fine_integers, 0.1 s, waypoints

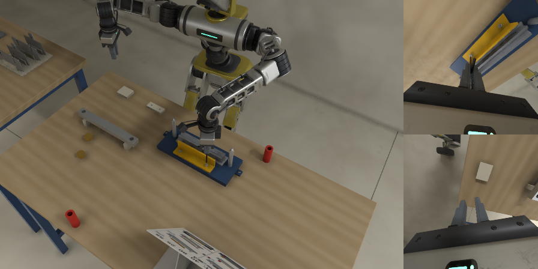R 299 -361 171, 0 0 -100, 94 34 0, 20. L 561 204 134, 0 0 -100, -92 -39 0, 4. Base. Camera 1251 502 1119, -58 -27 -77, -43 90 1
29888,-36076,17148,18088,25682,3,2042,56108,20405,13372,-26218,17276,-12,449,0,0,0

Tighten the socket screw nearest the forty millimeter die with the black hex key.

29824,-36057,17197,18086,25682,2,2042,56108,20405,12172,-26509,16821,-9,35,20,9,4
